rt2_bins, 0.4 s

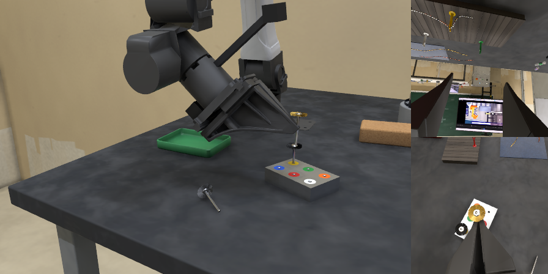R 342 -170 88, 1 73 -68, 99 10 11, 2. L 294 302 120, 75 0 -66, 9 99 10, 75. Camera 847 -34 249, -84 -43 -32, -45 89 -3

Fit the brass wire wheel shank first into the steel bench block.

0 130 128 116 127 138 126 255 128 128 128 128 128 128 0
